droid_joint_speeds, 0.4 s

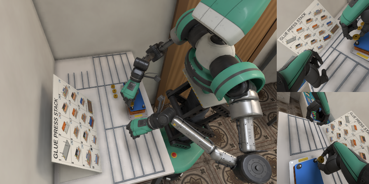R joints 34 22 -42 121 32 -85 12, 420 12 106, 0 0 -100, 71 71 0, 11, tips 15 29 124, 15 64 125, 7 45 64, -10 43 57, -22 42 52. L joints 43 71 -48 132 50 -64 41, 433 191 121, -1 -1 -100, -95 32 0, 9, tips 18 -30 107, 18 -64 108, 7 -43 74, -10 -40 66, -21 -39 60. Torso joints 264. Base. Camera 585 576 948, -21 -59 -78, -97 25 6

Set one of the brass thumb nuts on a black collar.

[0.01, -0.03, -0.03, 0.01, -0.03, -0.02, 0.03, 1.00, 0.000, -0.016, 0.005, -0.001, 0.016, 0.005, 0.000, 0.000, 0.000, 0.000, 0.000, 0.000, 0.000, 0.000, 0.000, 0.00, 0.01, 0.00, 0.00, 0.00, 0.01, 0.00, 0.91, 0.000, 0.000, 0.000, 0.000, 0.000, 0.000, 0.000, 0.000, 0.000, 0.000, 0.000, 0.000, 0.000, 0.000, 0.000, 0.000, 0.000, 0.000, 0.000]
